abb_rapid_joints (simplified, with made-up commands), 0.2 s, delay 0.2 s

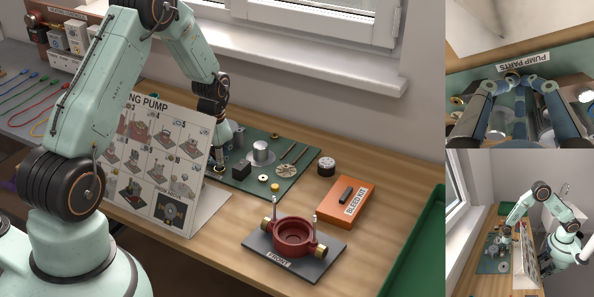R joints -3 38 106 -1 28 -43, 468 29 24, 0 0 -100, 69 73 0, 1, tips 0 -9 147, 7 5 146, -7 5 146. Torso joints 280. Base. Camera -443 -704 936, 63 50 -59, 57 -82 -7
MoveAbsJ [-3.3,38.0,105.9,-0.7,28.4,-42.6], v10, fine, tool0;
g_MoveTo 1.5;
Set_thumb [0.0,-8.9,146.5];
Set_index [7.1,4.9,146.4];
Set_middle [-7.1,4.9,146.3];
Set_torso [279.9];
Set_base [0.0,0.0,0.0];

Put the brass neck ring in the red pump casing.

MoveAbsJ [-2.2,32.4,106.6,0.0,33.1,-43.3], v200, fine, tool0;
g_MoveTo 0.0;
Set_thumb [0.0,-1.9,143.3];
Set_index [1.7,0.6,142.8];
Set_middle [-0.7,0.4,142.0];
Set_base [-0.2,0.0,0.0];
